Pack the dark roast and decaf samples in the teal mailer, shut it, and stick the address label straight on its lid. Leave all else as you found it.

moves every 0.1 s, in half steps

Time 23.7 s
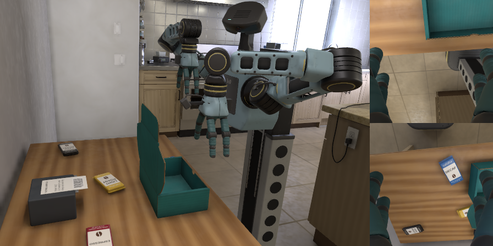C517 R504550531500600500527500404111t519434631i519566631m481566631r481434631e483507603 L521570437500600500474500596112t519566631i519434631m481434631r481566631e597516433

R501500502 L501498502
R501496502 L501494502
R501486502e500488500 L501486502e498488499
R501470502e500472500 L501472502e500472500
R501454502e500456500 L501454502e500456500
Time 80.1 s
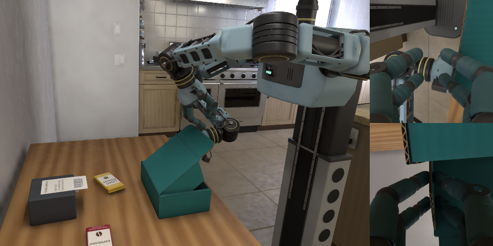C517 R493594481409526469531494405000t518493631i519507631m481510631r481495629e507541552 L519565471549585518420552470020t518518631i519482631m481482631r481518631e548500410

L499526504
hold
hold
Lr500501500
hold
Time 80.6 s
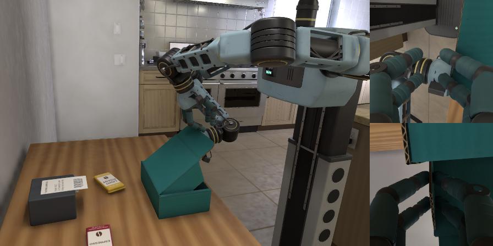C517 R493594481409526469531494405000t518493631i519507631m481510631r481495629e507541552 L519567471549585519421553470019t518517631i519482631m481482631r481517631e547502411

Rt500508496i500491496m500491496r500508496 Lt500496500i500505500m500505500r500496500
Rt500503499i500497499m500497499r500503499 L500502500
R506498502t500499500i500501500m500501500r500499500 L502506501t500495500i500505500
R520494508t500497500i500503500m500503500r500497500e507510511 L502510501t500495500i500505500m500505500r500496500
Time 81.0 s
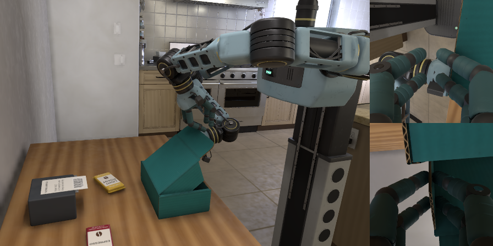C517 R493594481409526469531494405001t518491632i519508631m481511632r481494630e507541552 L519568471549585519421553470010t518513631i519487631m481487631r481513631e547502411

R541488517t500495500i500505500m500505500r500495500e514520523 L504510499t500495500i500505500m500505500r500496500
R560480524t500482499i500517500m500516499r500482501e525534535 L504508499t500495500i500505500m500505500r500496500
R570478532500498500500t500471499i500527500m500526499r500471501e534538548 Lt500495500i500505500m500505500r500497501
R561478546499492496500i500526500r500472501e535522579 Lt500495500i500505500m500505500r500497501
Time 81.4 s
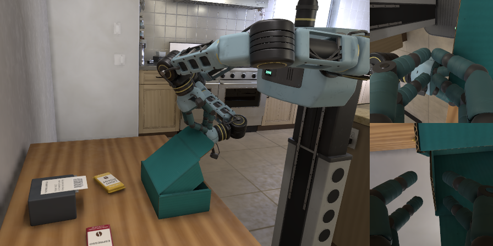C517 R502591484409527468531493405039t518470631i519526631m481528631r481475631e510545557 L519569471549585519421553470000t518507631i519492631m481492631r481508631e547503411

R541482565497482489500t500485500e533490619 Li500504500m500505500r500497501
R502490584496466480500m500507500e531430666 Lt500498499i500503499m500502499r500498499
R463496595494452473500r500496500e551380704 Lt500495498i500509496m500507497r500493497
R420490585496442465500e576344705 Lt500491496i500514493m500512494r500488494
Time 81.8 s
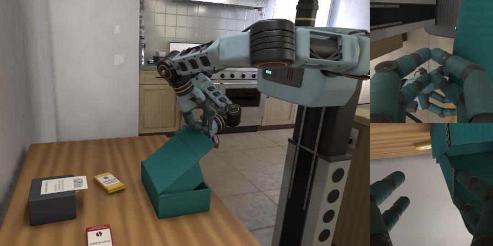C517 R501590496420535452547487412061t518461631i519538631m481539631r481462631e515538579 L519569471549585519421553470000t518506631i519493631m481494631r481507631e547503411

R390478565498438460500e591344670 Lt500490496i500515493m500514494r500486494
R373460539500438458500 L508506500498500506500t500493497i500511495m500509496r500491496
R370446517502440459500 L514516502497500510500t500497498i500506497m500504498r500496498
R380442483502440459500 L518522503494500513500t500498499i500505498
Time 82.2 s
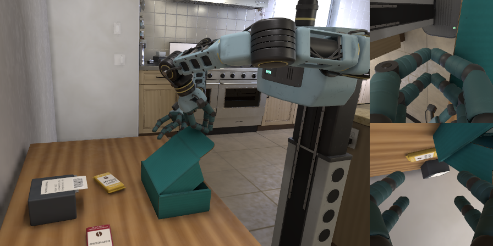C517 R483587502449552431568476431062t518461631i519539631m481539631r481462631e527517601 L520570472547587518419550469000t518505631i519493631m481494631r481506631e547503411

R392444451498440458500 L520526504493500515500m500504498
R416460418497442461500 L520528504493500517500r500497499
R439484396498446464500e379432355 L520530504495500517500r500497499
R470508378502448465500e396478345 L520530504494500519500t500495497i500508496m500508496r500494497e504486495
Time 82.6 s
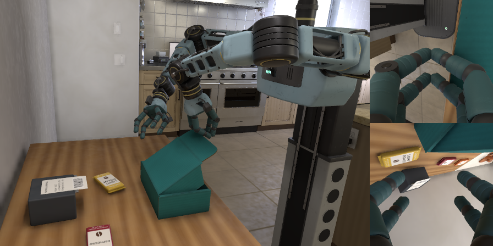C517 R471582490485557420579458456062t518461631i519539631m481539631r481462631e513504588 L522575473539591515415542468000t518506631i519493631m481493631r481506631e548502409

R495528365502450465500e415526347 L521530506494500519500t500492496i500513494m500513494r500489495
R509536365504454468500e436556353 L517522505495500515500t500491496i500514493m500513493r500489494e502488499
R513540372503458470500e452572354 Lr500489494
R514534391502466473500e469570367
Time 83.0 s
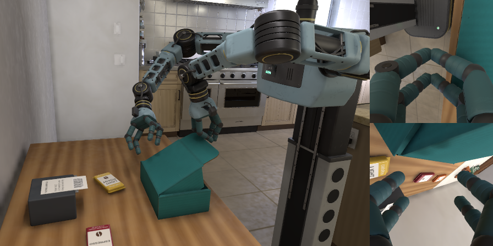C517 R471587472513559420580446474062t518461631i519539631m481539631r481462631e501509564 L524578474532594512412534467000t518505631i519494631m481494631r481505630e549499408

R512528412503472478500e483560382 Lt500491496i500514493m500513494r500488495
R510518440500482485500e494542417
hold
Lt500493497i500513494m500512495r500490495
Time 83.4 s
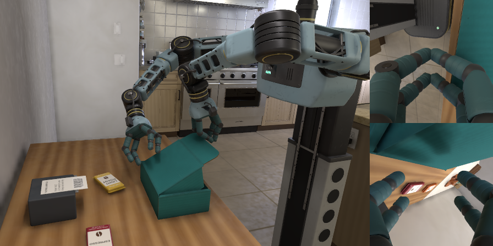C517 R473591460530557424577438484062t518461631i519539631m481539631r481462631e499516549 L524578473531594512412534467000t518505631i519494631m481494631r481505630e549499408

Li500512495m500511495r500491496
Lt500491496i500514493m500514493r500488494
hold
L502500499
hold
R502498499 L502502499
R503498497
Lt500496498i500508496m500507497r500495497
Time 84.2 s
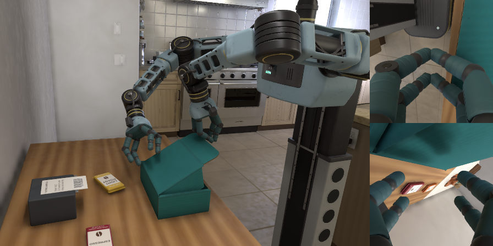C517 R473591460530557423577438484062t518461631i519539631m481539631r481462631e499516549 L524578473531594513412534467000t518505631i519494631m481494631r481505630e549499408

Lt500495498i500509496m500508496r500494497
Lt500492497i500514494m500513494r500489495
L502500499t500491496i500515493m500514493r500488494
hold
R506502495
R509510484
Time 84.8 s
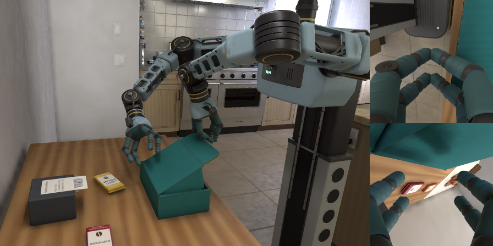C517 R473591459530557423577438484062t518461631i519539631m481539631r481462631e499517549 L524579473531594512412534467000t518505631i519494631m481494631r481505630e549500408

R516520469 L504504499497500503500
R519528458 L506514500493498517500
R522530454 L508526500489500530500
R526526462 L510536501485500542500
